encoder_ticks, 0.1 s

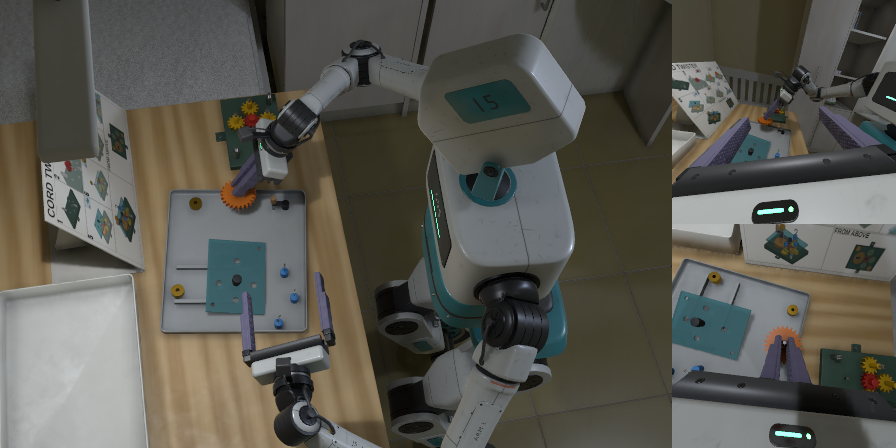R joints 48 46 -43 121 -132 97 48, 508 -224 86, 47 3 -88, 6 -100 0, 10. L joints 30 45 -14 105 -53 72 -37, 438 108 259, 2 -99 -10, -94 -6 33, 128. Torso joints 309. Base. Camera 491 847 1814, -9 -49 -87, -99 10 5
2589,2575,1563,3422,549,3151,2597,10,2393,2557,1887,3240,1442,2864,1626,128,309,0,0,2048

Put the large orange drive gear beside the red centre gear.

2584,2642,1616,3450,598,3171,2615,0,2393,2557,1887,3241,1442,2863,1626,128,309,0,0,2048
